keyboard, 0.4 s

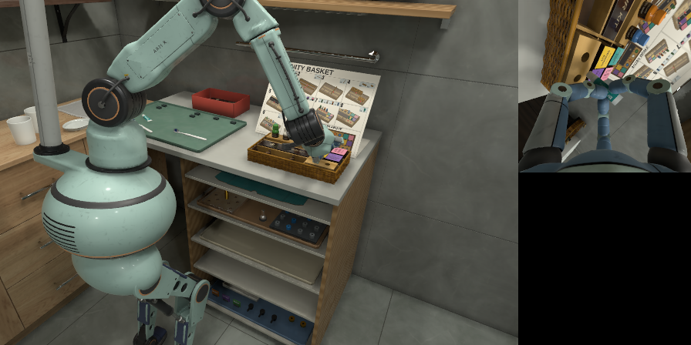R 213 460 970, 37 57 74, 32 -82 47, 9, tips 0 -5 131, 16 6 132, -15 6 133. Base. Camera 1390, 1 50 87, 100 -2 0

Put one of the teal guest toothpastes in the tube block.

> d13 f1 s10 q1 l3 x9
